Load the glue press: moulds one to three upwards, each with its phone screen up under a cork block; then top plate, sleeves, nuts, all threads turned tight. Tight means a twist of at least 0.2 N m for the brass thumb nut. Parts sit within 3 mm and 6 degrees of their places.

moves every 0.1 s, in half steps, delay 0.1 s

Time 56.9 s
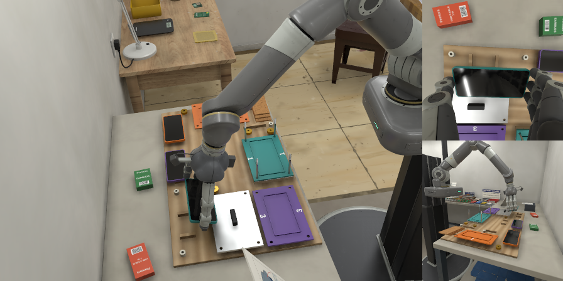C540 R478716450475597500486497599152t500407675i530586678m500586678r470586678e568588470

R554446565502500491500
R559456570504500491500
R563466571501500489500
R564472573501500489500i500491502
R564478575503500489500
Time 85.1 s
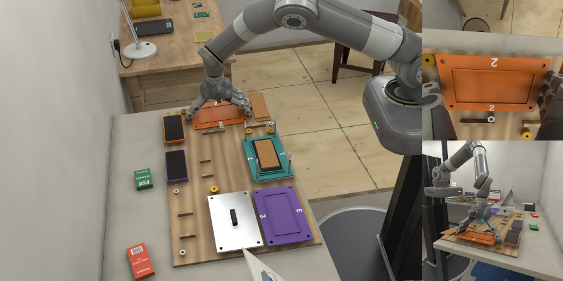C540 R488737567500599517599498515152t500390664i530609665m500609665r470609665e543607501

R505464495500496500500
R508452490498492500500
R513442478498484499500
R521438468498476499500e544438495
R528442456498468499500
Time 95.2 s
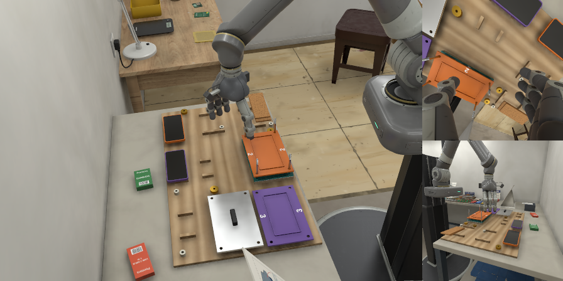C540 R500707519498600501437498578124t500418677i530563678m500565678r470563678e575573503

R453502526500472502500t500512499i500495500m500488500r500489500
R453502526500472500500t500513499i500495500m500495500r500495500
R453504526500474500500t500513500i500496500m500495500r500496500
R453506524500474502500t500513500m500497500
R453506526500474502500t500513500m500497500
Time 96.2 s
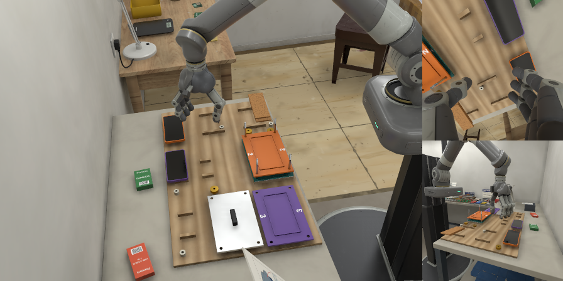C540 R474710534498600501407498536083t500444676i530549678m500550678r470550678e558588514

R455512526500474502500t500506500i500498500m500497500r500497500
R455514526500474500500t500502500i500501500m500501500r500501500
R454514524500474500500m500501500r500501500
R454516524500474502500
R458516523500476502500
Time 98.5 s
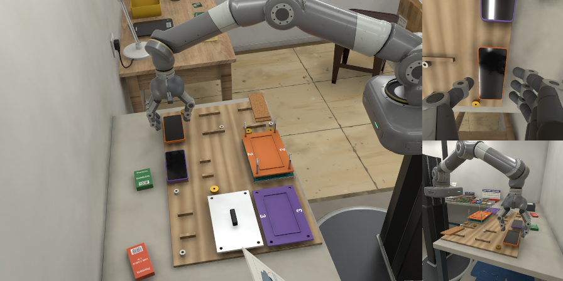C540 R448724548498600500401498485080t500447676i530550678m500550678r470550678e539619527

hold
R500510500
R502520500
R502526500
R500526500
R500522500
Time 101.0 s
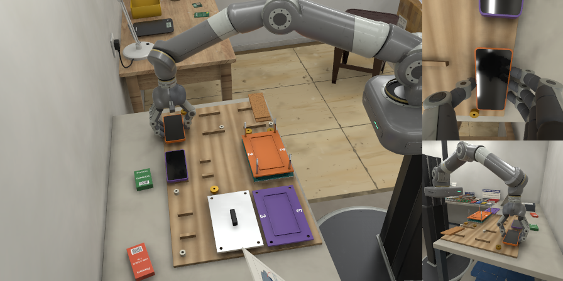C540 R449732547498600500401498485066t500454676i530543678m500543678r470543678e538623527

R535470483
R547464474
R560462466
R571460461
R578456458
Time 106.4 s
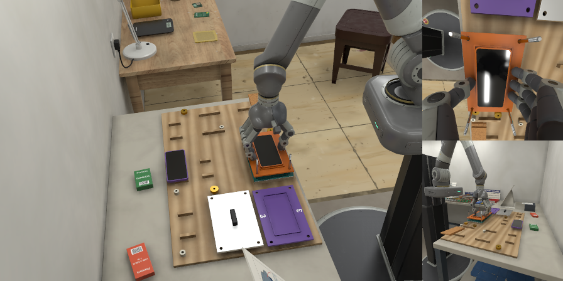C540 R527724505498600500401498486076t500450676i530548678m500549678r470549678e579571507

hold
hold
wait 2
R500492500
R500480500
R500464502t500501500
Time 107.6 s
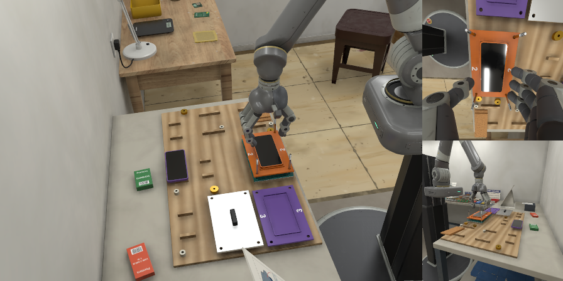C540 R527711509497600501401497485074t500449676i530546678m500546678r470546678e591565509

R499476585506500500500t500501500i500499500m500499500r500499500
R499488595506500500500t500504500i500498500m500498500r500497500
R498500599506500500500t500503500i500499500m500499500r500499500
R498510599508500500500t500505500i500498500m500498500r500498500
R498518598508500500500t500501500i500500501m500500499r500501500
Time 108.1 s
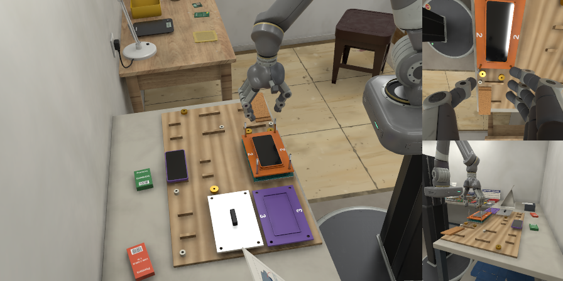C540 R527705532497600505401497486066t500454676i530543678m500543678r470543678e595564514

R499524595506500500500i500501500m500501500
R499530593506500500500i500501500m500501500
R499534587506500500500
R498536575507500502500
R501536562507500502500
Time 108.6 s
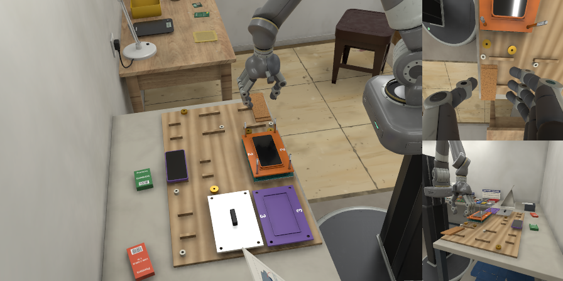C540 R526712559497599511401498486065t500455676i530543678m500543678r470543678e586568522

R502532547
R500528531
R498524517502500500500
R500520506
R500514500
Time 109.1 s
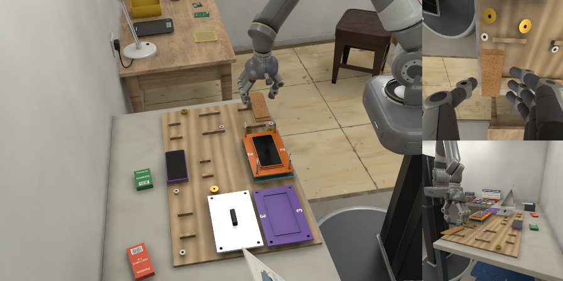C540 R526721571496599513401498486065t500455676i530543678m500543678r470543678e579574529

R502510500
R500506500
hold
hold
hold
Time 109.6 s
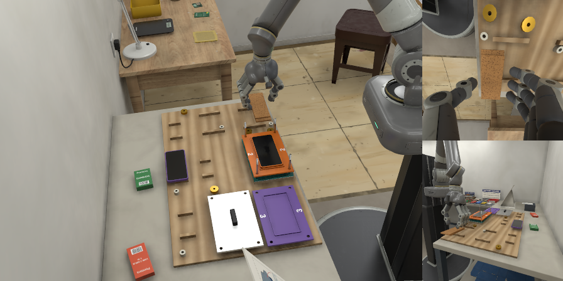C540 R526723571496599514401498486065t500455676i530543678m500543678r470543678e577575529

hold
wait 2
R500508502
R500518502
R501524504
R501526504500500502500
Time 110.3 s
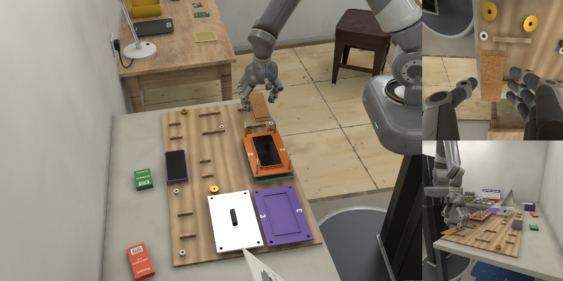C540 R526726571496599514401498485065t500455676i530543678m500543678r470543678e576576530

R500522502
R500516502
R499510502
R499508502t500504500i500496500m500496500r500496500
R500506500t500505500i500495500m500495500r500495500
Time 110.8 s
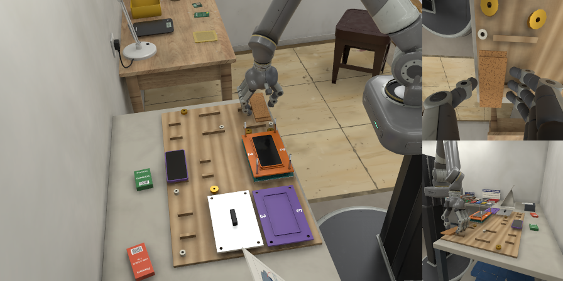C540 R526731572496599514401498485065t500455676i530543678m500543678r470543678e573579532

R500504500t500505500i500495500m500495500r500495500
Rt500505500i500495500m500495500r500495500
Rt500505500i500495500m500495500r500495500
Rt500501500i500495500m500495500r500495500
Rt500501500i500499500m500499500r500499500
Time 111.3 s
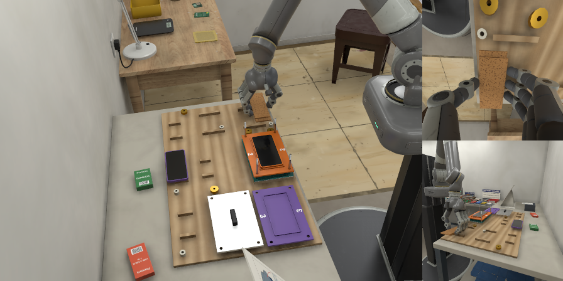C540 R526732572496599514401498486053t500460676i530536678m500536678r470536678e572579532

Rt500505499i500499500r500499500
Rt500509498i500498499m500498499r500498499
hold
Ri500496499m500496499r500496499
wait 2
R501490498
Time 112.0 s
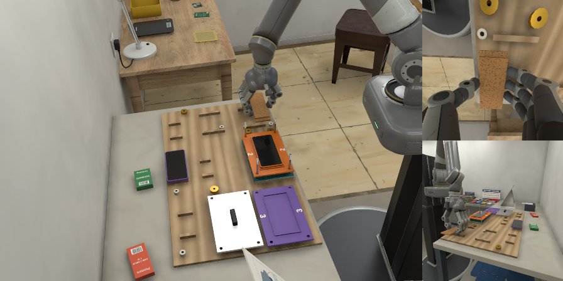C540 R526732572496599514401498486052t500461676i530537678m500537678r470537678e572579532

R501478496
R500464485
R499454473498500499500
R501446456
R501442440496500499500
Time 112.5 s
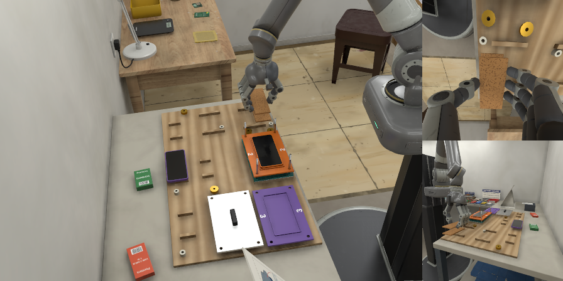C540 R526723567496599513401498486052t500461676i530537678m500537678r470537678e577575529

R501440421494500500500
R500444411494500500500
R501450405493500498500
R502456401493500498500
R501462399493500498500
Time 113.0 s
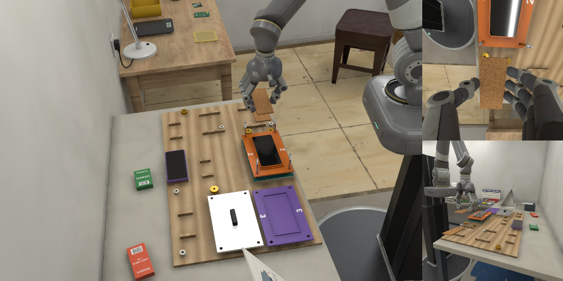C540 R527707544496600508401497486052t500461676i530537678m500537678r470537678e590566518

R501468399493500498500
R501474399494500500500
R501482399492500500500
R501492405491498498500
R500504419
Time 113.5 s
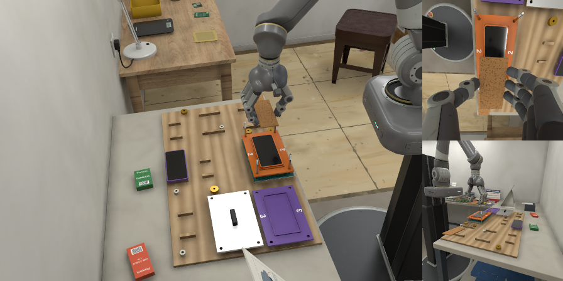C540 R527700516497600503401497486052t500461676i530537678m500537678r470537678e600562510

R499518438496500499500
R500526459
R501528479496500501500
R500524492
R500518498
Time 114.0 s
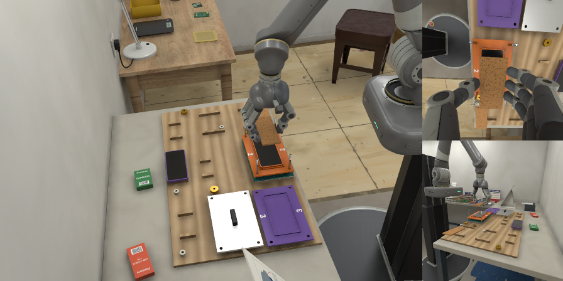C540 R527706503497600500401497485052t500461676i530537678m500537678r470537678e596563507

R500512500
hold
hold
hold
hold
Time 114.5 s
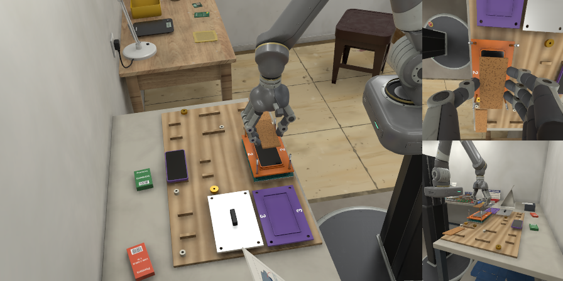C540 R527708503497600500401497485052t500461676i530537678m500537678r470537678e593564507

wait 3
R500508500
R500518500
R500530500
R500538500500500498500
R500538500
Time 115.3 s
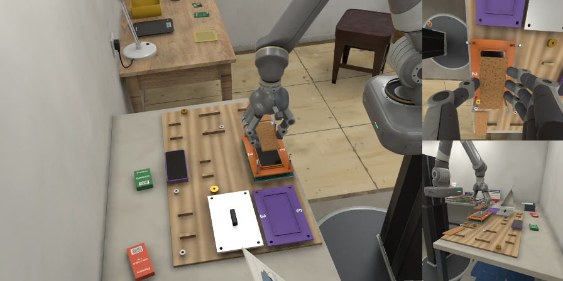C540 R527712503497600500401497486052t500461676i530537678m500537678r470537678e590565507

R500532500
R502526501
R500520502
R500516500
R500512500
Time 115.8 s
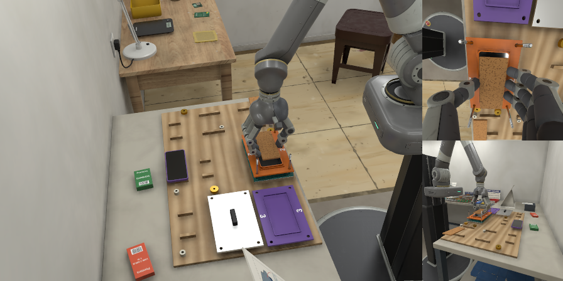C540 R527720503498600499401498485052t500461676i530537678m500537678r470537678e583569507

R500508500
R500506500
R500504500
R500504500
hold
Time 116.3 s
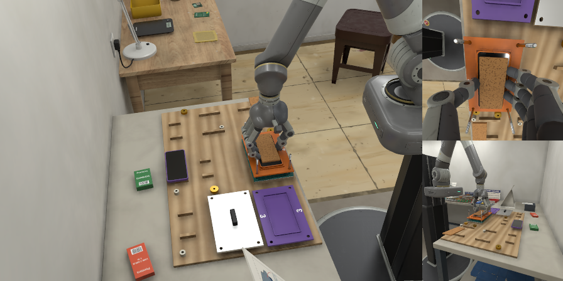C540 R527723503498600499401498485052t500461676i530537678m500537678r470537678e581570507

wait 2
Rt500503500i500498500m500498500r500498500
Rt500500499i500499500m500499500r500499500
Rt500498500i500502500m500502500r500502500
Rt500497500i500503500m500503500r500503500
Rt500497500i500504500m500504500r500504500
Rt500495500i500505500m500504500r500505500
Rt500496500m500504500
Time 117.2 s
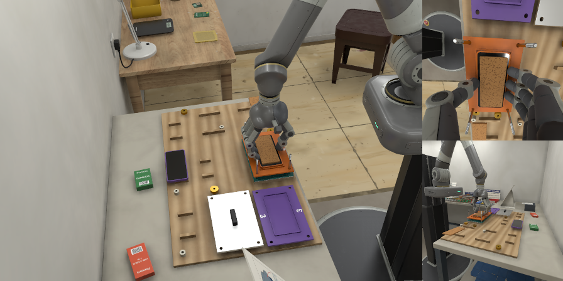C540 R527723503498600499401498485058t500458676i530539678m500539678r470539678e581570507

hold
hold
hold
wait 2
R500490500
R500480500
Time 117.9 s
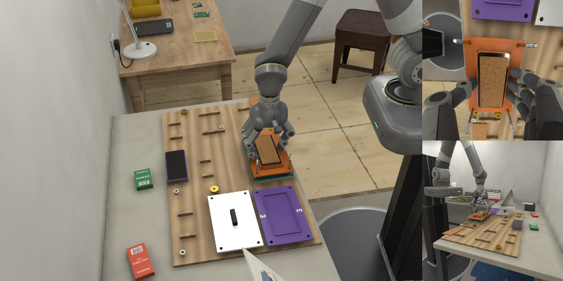C540 R527723503498600499401498485065t500455675i530543678m500543678r470543678e581570507

R501466498
R500454494500496500500t500496500i500504500m500504500r500504500
R500448485500488500500t500487500i500513500m500513500r500513500
R502450477500480500500t500479500i500520500m500520500r500520500
R503458462502470500500t500474500i500525500m500525500r500525500
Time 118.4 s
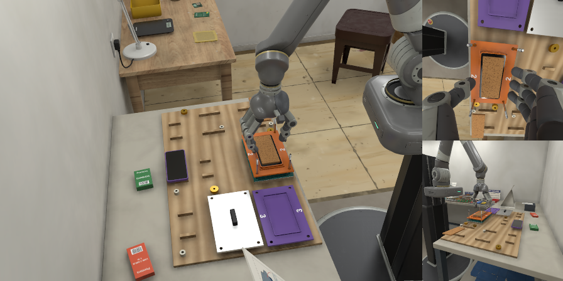C540 R527711501497600499402497479079t500448676i530551678m500551678r470551678e589565507

R504466450502462500500t500472500i500526500m500525500r500522500
R504480443500456498500t500472500i500526500m500526500r500524500
R505490439500452498500t500478499i500514500m500515500r500521499
R507500436500450498500t500488499i500510499m500509500
R506506434500450500500i500505499m500505499
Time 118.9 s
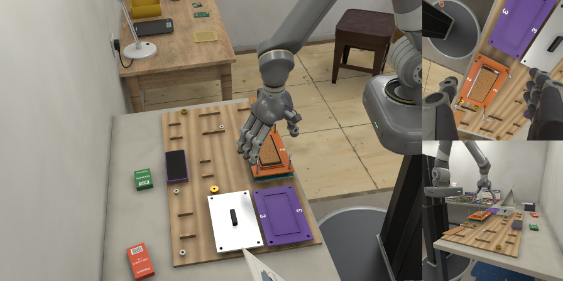C540 R529705486498600499418498442152t500410676i530586679m500586678r470588678e595563504

R505510437500452500500
R505514439500452500500t500499500m500502500
R505520439500452500500
R505522437498452500500
R505526439500452498500
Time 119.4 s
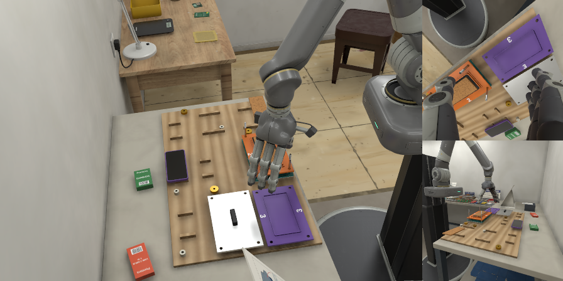C540 R530709468499600499454499411152t500407675i530591678m500591678r470591678e590566500

R506528441500454500500
R506532441498456500500
R507534445498456500500
R504534451500462500500
R502532460500468500500
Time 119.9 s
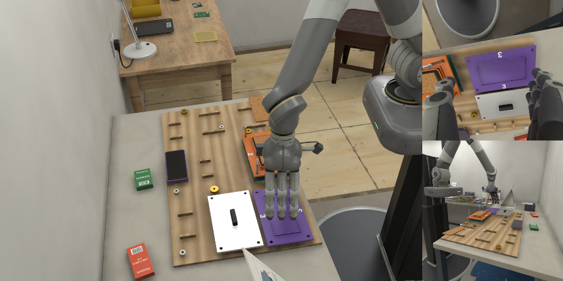C540 R532717452500600499497499400152t500407676i530591678m500591678r470591678e579571495

R503530470500476500500
R503526479498484500500
R501522487498490500500
R501520496
R500514498
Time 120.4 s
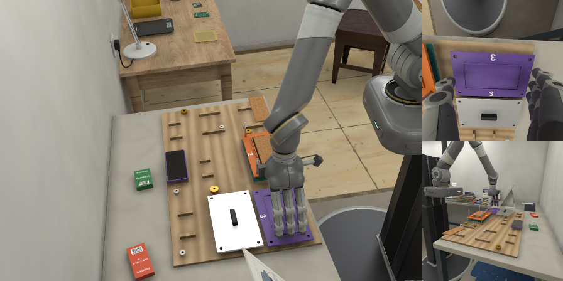C540 R532725445501600499514499401152t500407676i530591678m500591678r470591678e572577490

R500510500
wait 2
R500500500
hold
Rt500496498i500504498m500504498r500504498
Rt500488492i500512492m500512492r500512492
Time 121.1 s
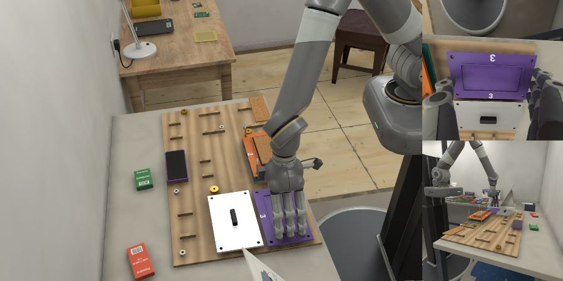C540 R532727445501600499514499401152t500407676i530591678m500591678r470591678e571578489

Rt500479486i500520486m500519487r500520486
Rt500477482i500524484m500522485r500524484
Rm500518488r500517489
hold
Ri500503498r500503498
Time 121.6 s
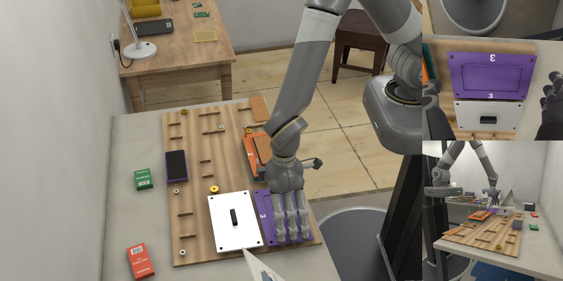C540 R532727445501600499514499401152t500384659i530617661m500616662r470617661e571578489

hold
hold
R500508502t500503503i500497502m500496502r500496502
R500516502t500502502i500498501m500499501r500498501
R500524500t500503503i500497502m500497502r500497502
R502528500t500503502
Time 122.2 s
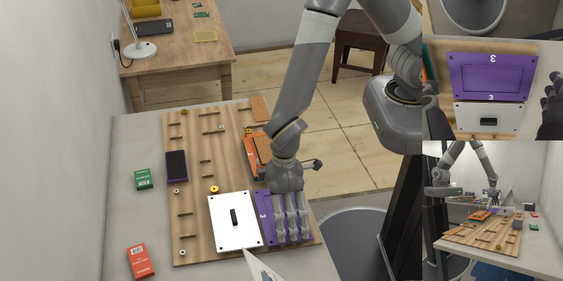C540 R532729445501600499514499401152t500382657i530616662m500616661r470615662e570579489

R502526501500498502500t500501501i500499500
R500520500t500503502i500498501r500498501
R500514500500500500500t500506504i500496502m500497501r500496502
R500510500t500498499i500501500m500501499r500501499
R500508500t500498499m500500499r500502499
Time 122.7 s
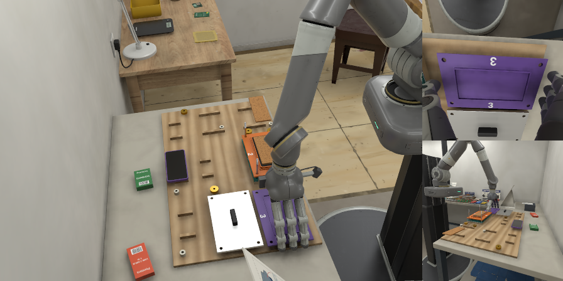C540 R532735445500600499515499401152t500386660i530613663m500614663r470613663e566582486

R500508500t500500501i500496503m500496503r500496503
Rt500504504i500496502m500494504r500495503
R500504502t500505504r500496502
Rt500501500i500495503m500494504r500494504
Ri500494505m500499501r500499501
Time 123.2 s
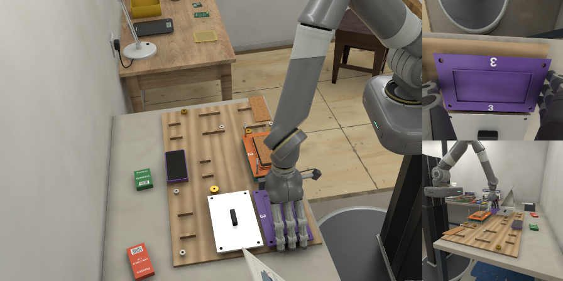C540 R532737445500600499514499401152t500386662i530610665m500610665r470610665e565583485

Rt500501501i500499500
Rt500507505m500498501r500499500
Rt500511508i500498501m500495503r500496502
Rt500514508i500495503m500493503r500494503
Ri500494504m500493504
